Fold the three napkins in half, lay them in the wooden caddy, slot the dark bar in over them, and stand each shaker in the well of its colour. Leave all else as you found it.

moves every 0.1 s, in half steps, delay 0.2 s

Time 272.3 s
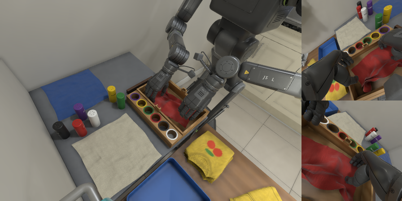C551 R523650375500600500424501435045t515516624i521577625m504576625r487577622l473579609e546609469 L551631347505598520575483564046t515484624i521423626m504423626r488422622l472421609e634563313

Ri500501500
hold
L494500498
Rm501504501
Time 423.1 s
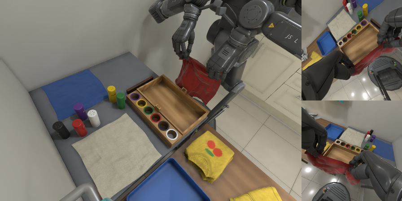C551 R551601395535592481425515435000t514550620i523557625m504558625r487552622l472554609e522593482 L573600369532590530572457554000t515453621i517441626m504446624r488449622l472447609e630552311

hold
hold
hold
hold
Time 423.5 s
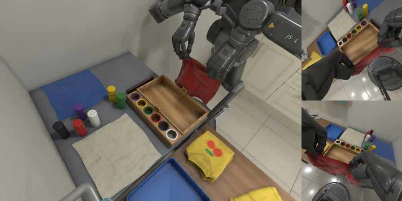C551 R551601395535592481425515435000t514550620i523557625m504558625r487552622l472554609e522593482 L573600369532590530572457554000t515453621i517441626m504446624r488449622l472447609e630552311

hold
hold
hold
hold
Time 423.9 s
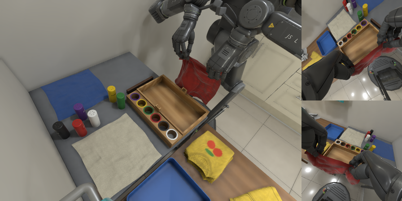C551 R551601395535592481425515435000t514550620i523557625m504558625r487552622l472554609e522593482 L573600369532590530572457554000t515453621i517441626m504446624r488449622l472447609e630552311

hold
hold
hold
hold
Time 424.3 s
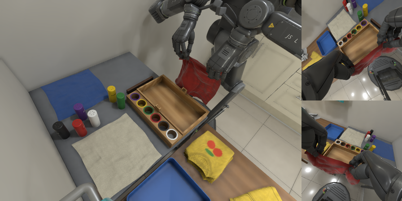C551 R551601395535592481425515435000t514550620i523557625m504558625r487552622l472554609e522593482 L573600369532590530572457554000t515453621i517441626m504446624r488449622l472447609e630552311

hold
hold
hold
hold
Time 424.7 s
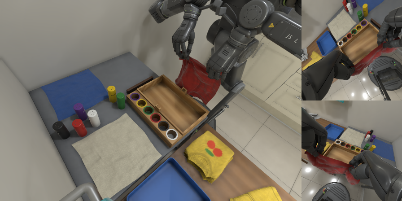C551 R551601395535592481425515435000t514550620i523557625m504558625r487552622l472554609e522593482 L573600369532590530572457554000t515453621i517441626m504446624r488449622l472447609e630552311

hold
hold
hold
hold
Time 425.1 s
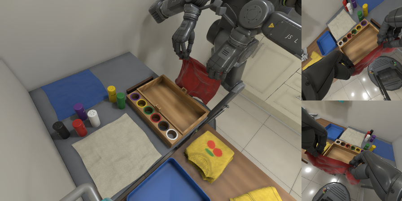C551 R551601395535592481425515435000t514550620i523557625m504558625r487552622l472554609e522593482 L573600369532590530572457554000t515453621i517441626m504446624r488449622l472447609e630552311

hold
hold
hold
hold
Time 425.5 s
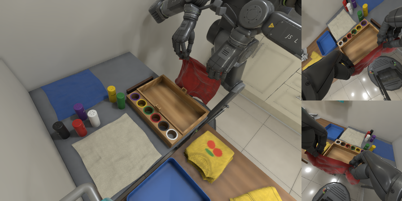C551 R551601395535592481425515435000t514550620i523557625m504558625r487552622l472554609e522593482 L573600369532590530572457554000t515453621i517441626m504446624r488449622l472447609e630552311

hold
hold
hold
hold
